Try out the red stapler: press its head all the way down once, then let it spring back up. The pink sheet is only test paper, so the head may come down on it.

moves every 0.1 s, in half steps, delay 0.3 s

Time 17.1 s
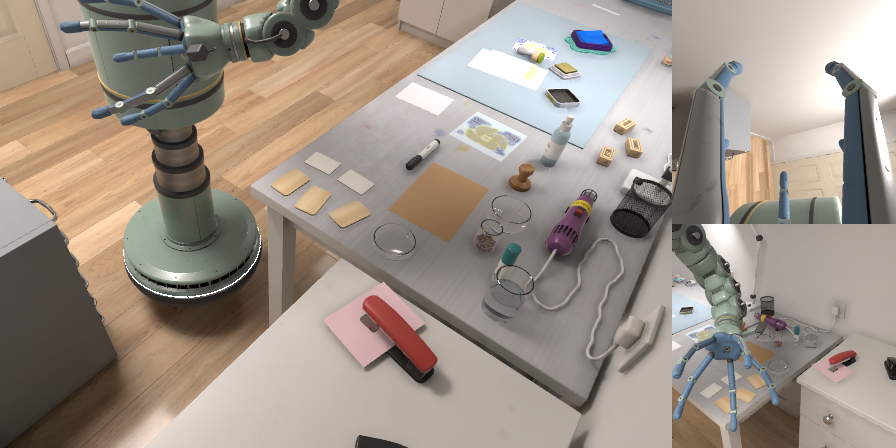C547 R418607427403517483480478595183t500400692i595469692m559581692r441581692l405469692e490547462

hold
Rt500511505i495502503m497495503r503495503l505502503
Rt500553514i474508510m484478510r516478510l526508510
Rt500598509i444518514m465452514r535452514l556518514
Rt500626483i430523509m459443510r541443510l570523509
Rt500612458i440519502m464450502r536450502l560519502
Rt500563465i468510499m480472498r520472498l532510499
Rt500515489i493502500m494492499r506492499l507502500
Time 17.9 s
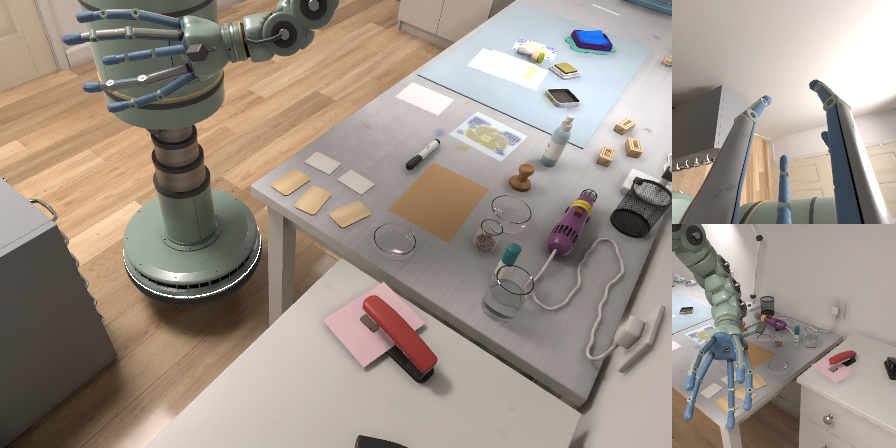C547 R418608427403518483479478595051t500503701i543486706m527537706r473537706l457486706e490547462

Rt500496503i501500499m500499499r500499499l499500499
Rt500481513i490503487m497496489r503496489l510503487
Rt500459521i494502462m497496461r503496461l506502462
Rt500448519i502499439m499499439r501499439l498499439
Rt500464509i508497448m504505444r496505444l492497448
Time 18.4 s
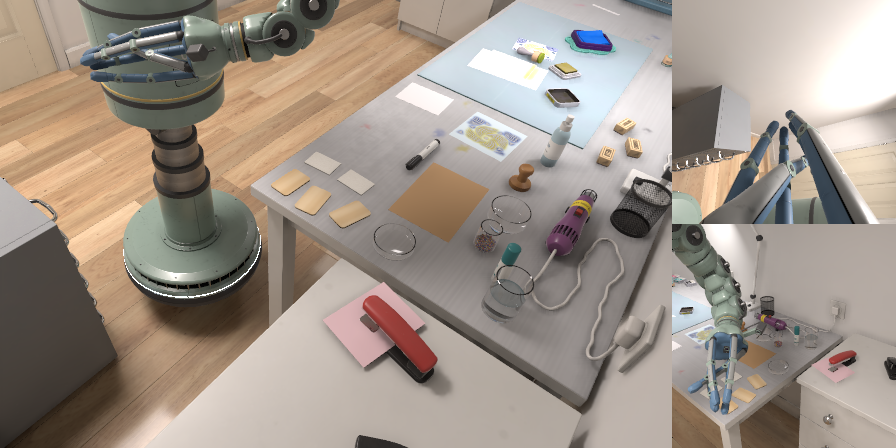C547 R418608427403518483479478595039t500556675i509497701m506509702r494509702l491497701e490547462

Rt500472509
Rt500470516i502499490m498497481r502497481l498499490
Rt500488503i503499494m501501495r499501495l497499494
Rt500492500i502499495l498499495
R512502493498498496500t500492501
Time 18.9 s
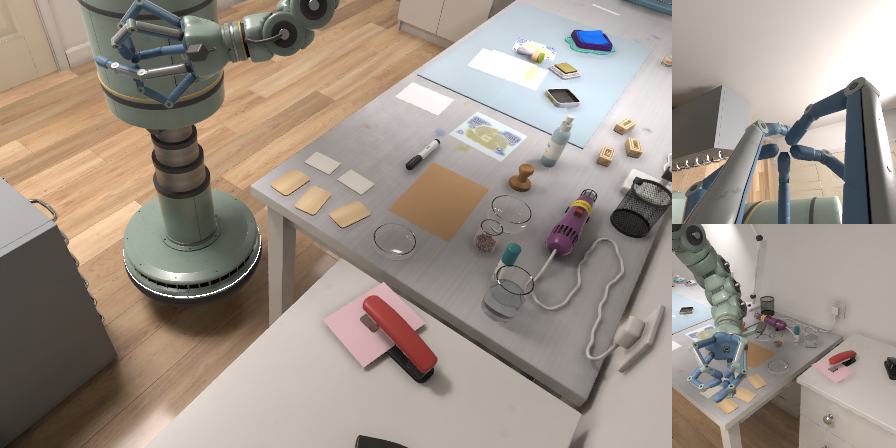C547 R418608427403518483479478595013t500509691i513496638m508512636r492512636l487496638e490547462

R529504483495496490500
R554506469491494480500
R576508454487492471500
R589508446484490467500
R593510445482490465500
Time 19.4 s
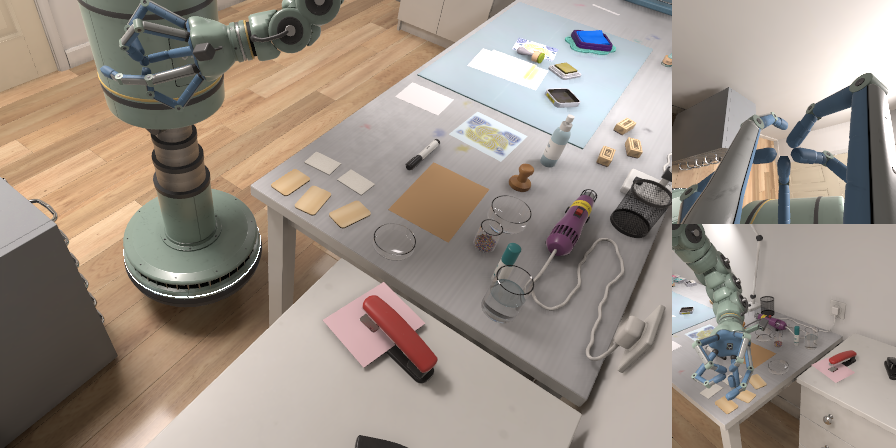C547 R424609423405525480476483596009t500500691i515495633m509512633r491512633l485495633e491545463

R591510447484490465500
R591510445484488465500
R591510447484488465500
R591512445482488463500
R591514445482488463500
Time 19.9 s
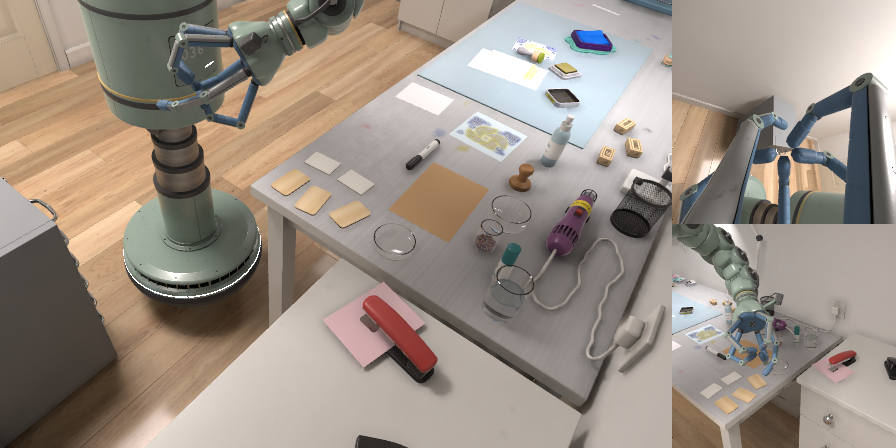C547 R450613408419549467466506594009t500500691i515495633m509512633r491512633l485495633e493538463

R589516446484488465500
R591516445484488465500
R589518444482490463500
R587520444482490463500
R589522444482488463500
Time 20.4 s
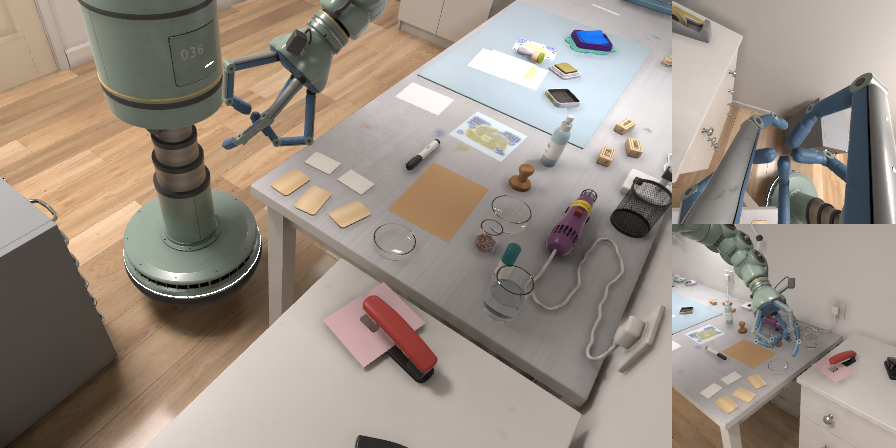C547 R476617392441565452463532588009t500500691i515495633m509512633r491512633l485495633e494537462

R587528446482486463500
R585532448482486463500
R585536446482488463500
R585542446484488463500
R583548448484488463500
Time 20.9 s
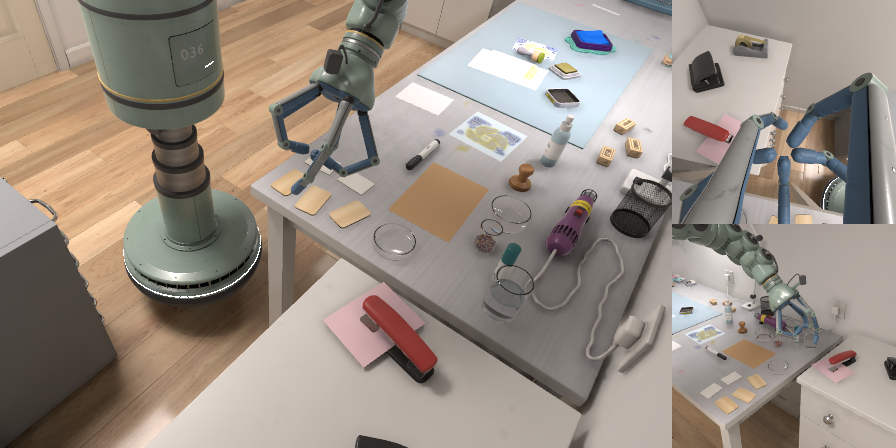C547 R501624377469571437470556577009t500500691i515495633m509512633r491512633l485495633e494542458

R579556450482488463500
R570560456482488465500
R560564463484488467500
R545554472487490473500
R527544481493492482500
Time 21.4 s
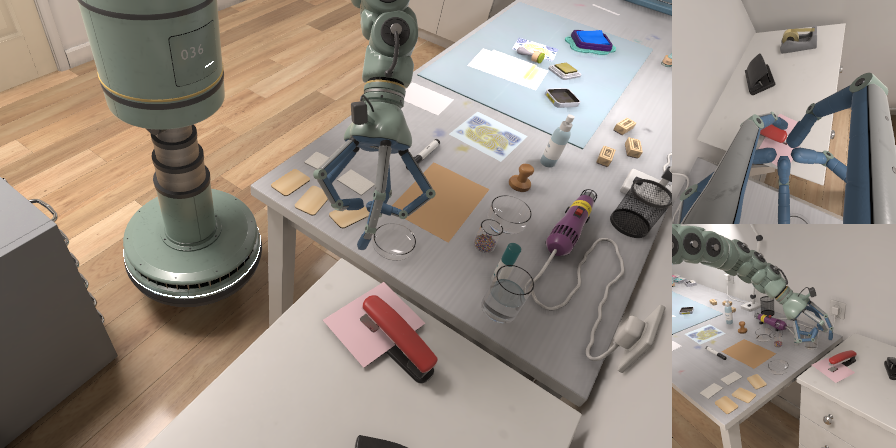C547 R525637363496566425485574566009t500500691i515495633m509512633r491512633l485495633e494558452

R514524491495494488500
R502512496
hold
hold
hold
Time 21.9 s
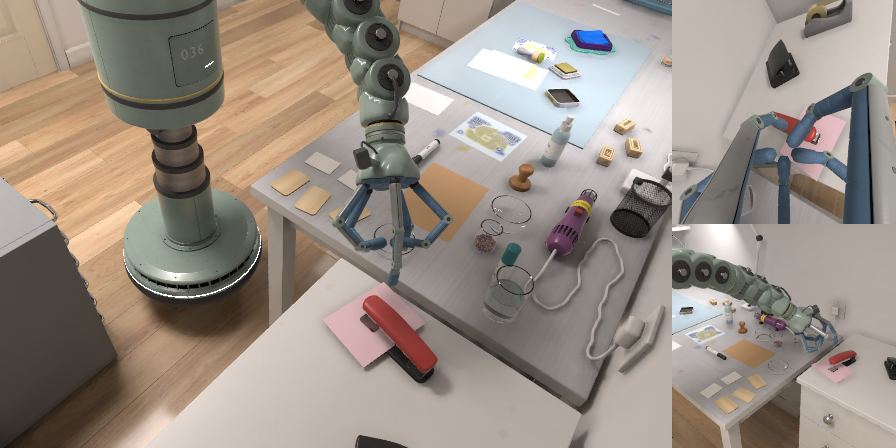C547 R533645358510560421493580560009t500500691i515495633m509512633r491512633l485495633e491570449

hold
R494508500
R488518499
R486526499
R488532499
R492534500
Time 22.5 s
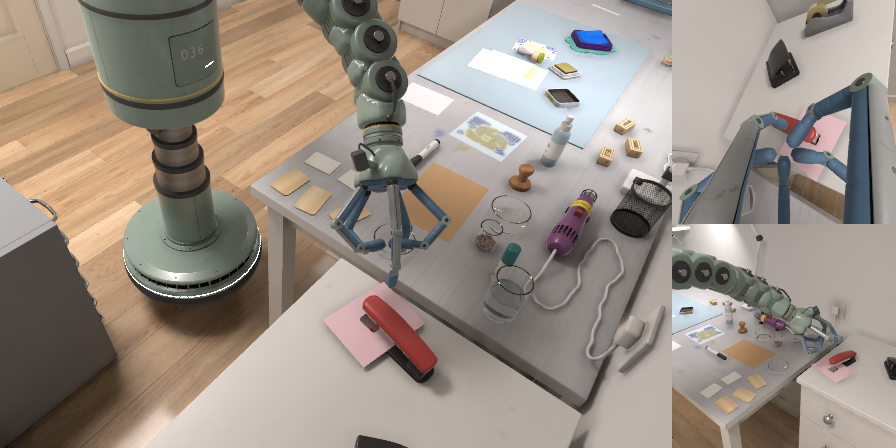C547 R532646358510560421493580560009t500500691i515495633m509512633r491512633l485495633e490571449

R494532500
R496528498
R496528500
R498530502
R498526502
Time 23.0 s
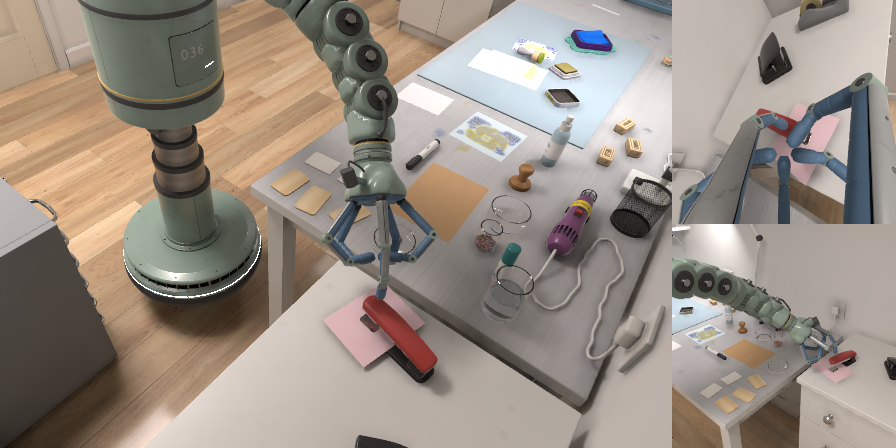C547 R530654358510560421493580560009t500500691i515495633m509512633r491512633l485495633e488578448

R500524502
R500524500t500502500
R500524500t500504500
R500524500
R500524500t500505499
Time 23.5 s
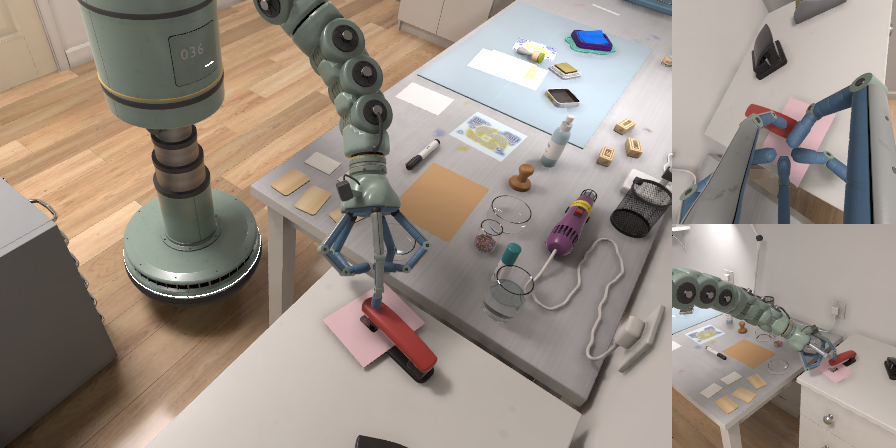C547 R529661359510560421493580560010t500497692i515495633m509512633r491512633l485495633e487584448

R500524498t500506498e510508501
Re512506501
Rt500508498
R500520498
Rt500508498
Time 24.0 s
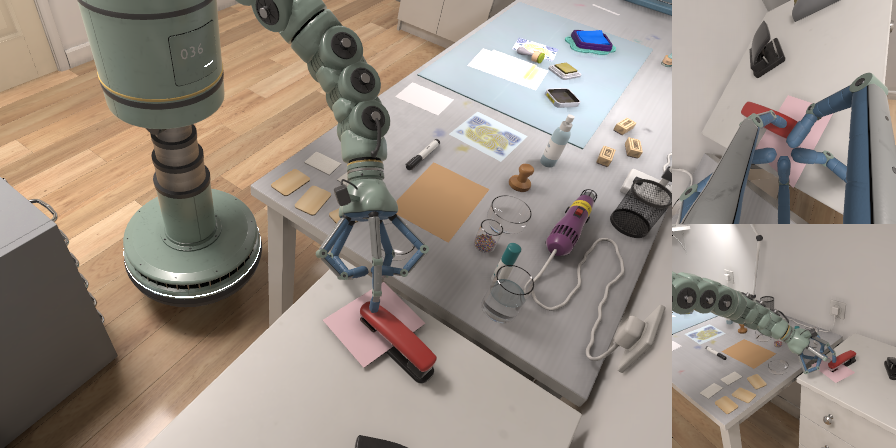C547 R529663359510559420493581559011t500496692i515495633m509512633r491512633l485495633e488584448

R500518498t500510498
R500508498
R500496498t500511497
R500478498
R500464500t500510496
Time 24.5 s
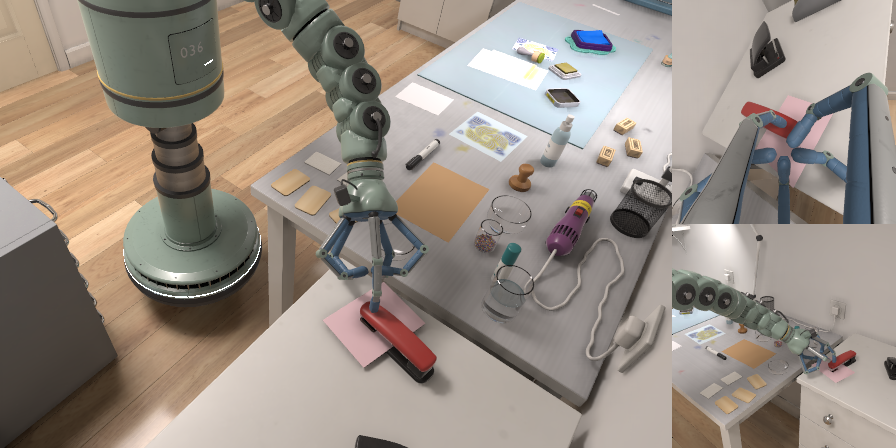C547 R529663359510559420493581559010t500497693i515495633m509512633r491512633l485495633e489584448

R500452504
R501442510t500506497
R501428516t500495501
R497426526t500493502
R496424536t500493502
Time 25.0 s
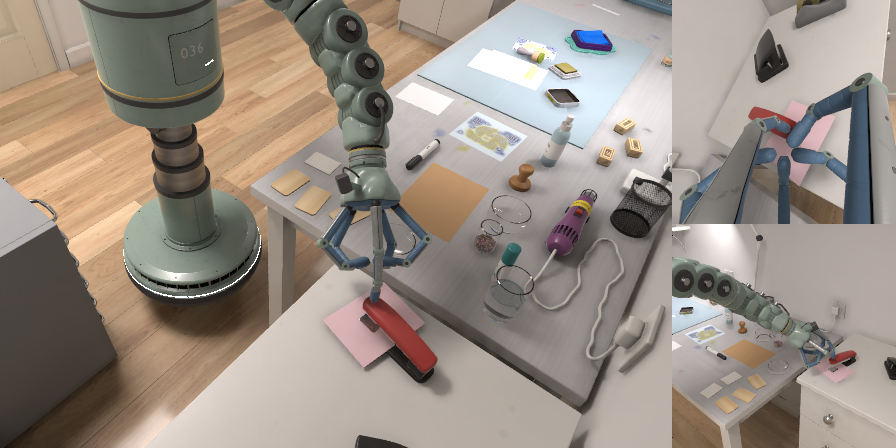C547 R529653359510560421493580560014t500508689i515495633m509512633r491512633l485495633e490571449

R494432546
R493438550
R493444550
R496460542
R498474530
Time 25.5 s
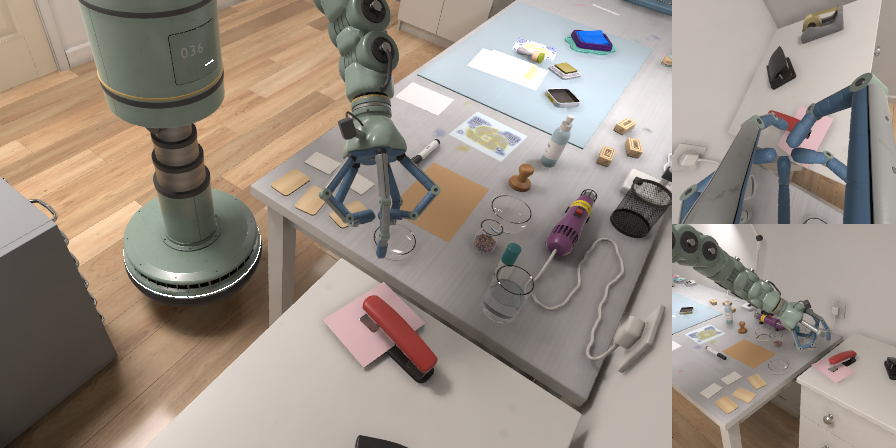C547 R527634368511560421493580559009t500500691i515495633m509512633r491512633l485495633e491550459

R499490516
R500496506
hold
hold
Rt500495502i501500506m501501506r499501506l499500506
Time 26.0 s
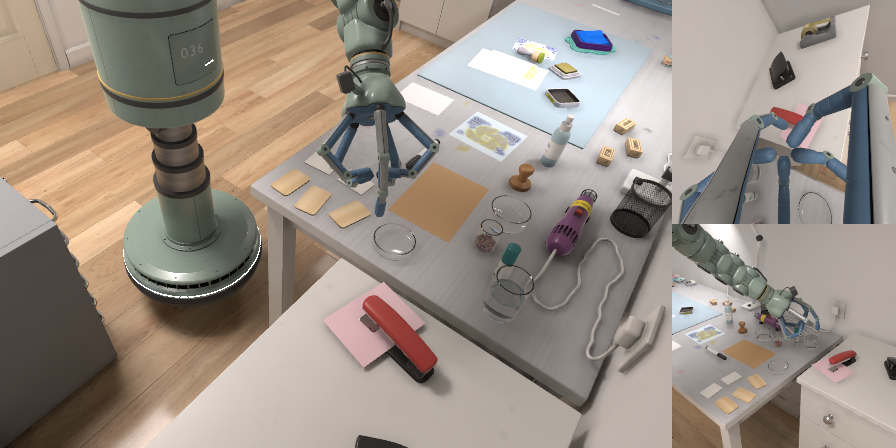C547 R526627376510560421493580560009t500500691i515495633m509512633r491512633l485495633e492543466

Rt500471508i512496530m508511530r492511530l488496530
Rt500441509i542486553m526536553r474536553l458486553
Rt500425501i562480548m538553548r462553548l438480548
Rt500435492i557481524m535549524r465549524l443481524
Rt500460491i531490505l469490505
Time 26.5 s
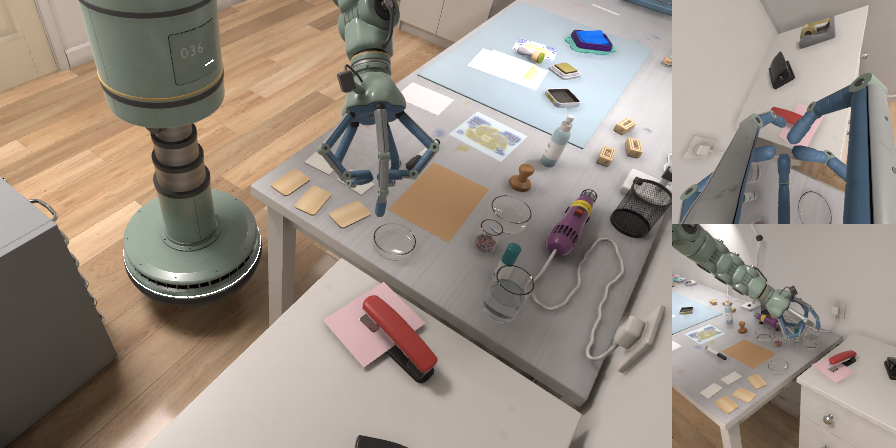C547 R526627376510560421493580560033t500480698i523493655m514519655r486519655l477493655e492543466

Rt500483494i517494499m511515499r489515499l483494499
hold
hold
hold
hold
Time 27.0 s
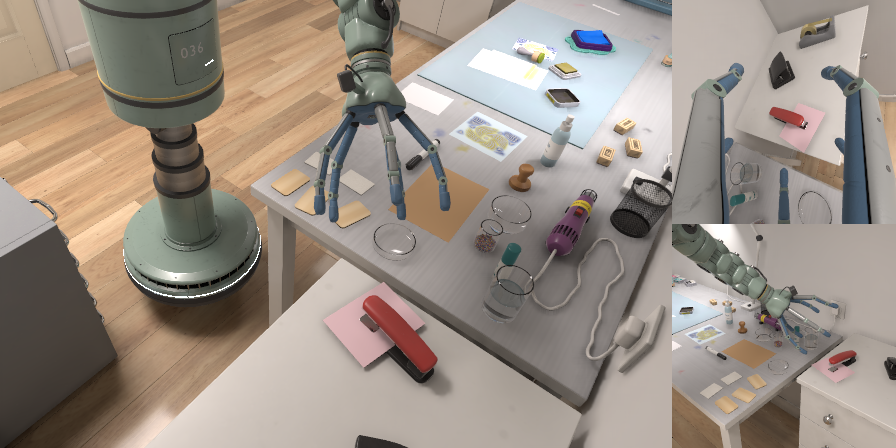C547 R526627376510560421493580560183t500400692i593470692m558579692r442579692l407470692e492543466

hold
hold
hold
hold
hold
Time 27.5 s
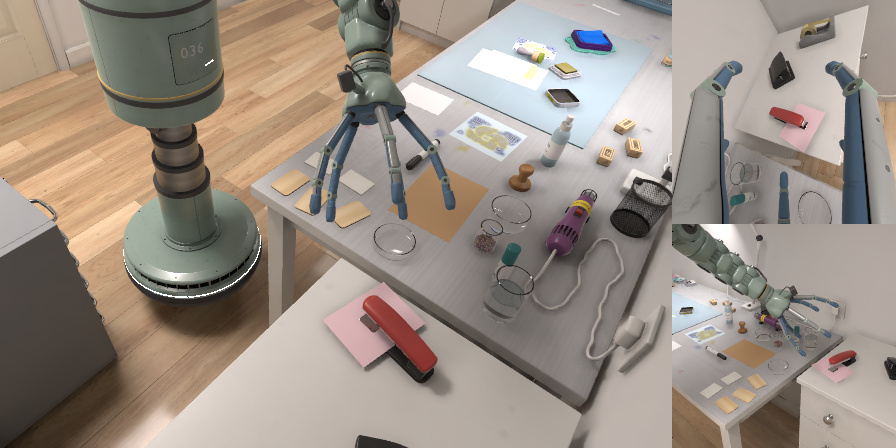C547 R526627376510560421493580560183t500400691i595469691m559582691r441582691l405469691e492543466

hold
hold
hold
hold
hold
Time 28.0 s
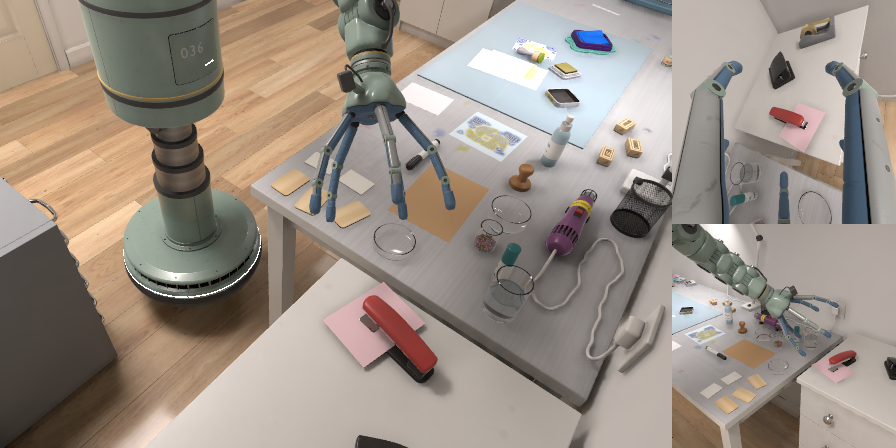C547 R526627376510560421493580560183t500400691i595469691m559582691r441582691l405469691e492543466

done
